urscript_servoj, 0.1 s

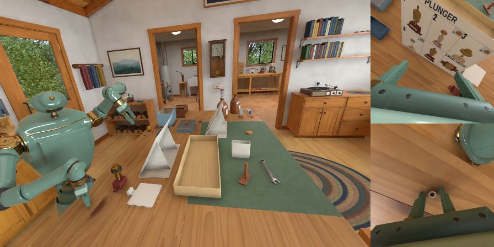R joints 75 27 -60 93 113 -134 -136, 548 -142 13, 0 0 -100, -87 49 0, 33. L joints 160 38 -122 105 140 -111 131, 528 263 318, 35 31 -88, 66 -75 0, 110. Torso joints 209. Base. Camera 1321 -392 630, -48 80 -36, 87 49 -8
servoj([1.3073, 0.4669, -1.0466, 1.6239, 1.9786, -2.3323, -2.3702]) # right
rq_move(179) # right
servoj([2.7996, 0.6718, -2.1307, 1.8396, 2.4350, -1.9306, 2.2915]) # left
rq_move(0) # left
set_torso([0.209])
set_base([0.000, 0.000, 0.0000])

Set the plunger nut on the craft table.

servoj([1.3070, 0.4666, -1.0463, 1.6250, 1.9779, -2.3319, -2.3696]) # right
rq_move(171) # right
servoj([2.8005, 0.6722, -2.1307, 1.8399, 2.4358, -1.9311, 2.2916]) # left
